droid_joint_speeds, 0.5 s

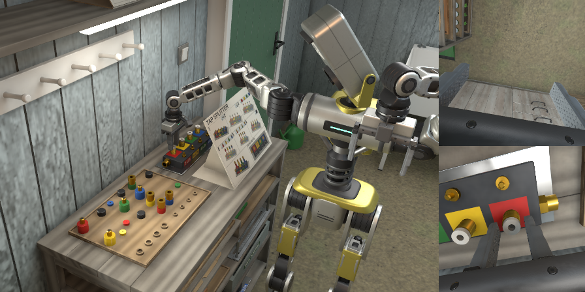R joints 90 133 -114 80 94 -66 34, 0 -679 903, 0 0 -100, 100 4 0, 34. L joints 152 27 -121 89 -38 97 -130, 381 135 1311, 0 0 -100, 0 100 0, 110. Torso joints 481. Base. Camera 1351 193 1857, -77 -38 -51, -47 88 6

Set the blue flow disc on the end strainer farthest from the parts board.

[-0.10, -0.04, 0.16, 0.06, 0.03, -0.10, 0.11, 0.66, 0.00, -0.01, 0.00, -0.01, 0.00, 0.00, 0.00, 0.00, 0.000, 0.000, 0.000, 0.000]
